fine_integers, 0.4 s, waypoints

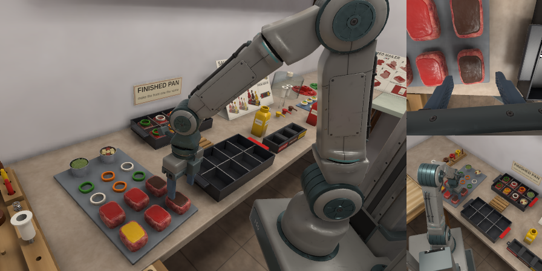R 400 -131 87, 0 0 -100, -74 -68 0, 66. Base. Camera 474 368 578, -19 -83 -53, -98 15 12
40045,-13080,8651,28749,-12630,-71,6640,0,0,0

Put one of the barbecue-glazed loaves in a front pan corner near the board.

40467,-12860,8319,28802,-12575,1,6640,0,0,-3
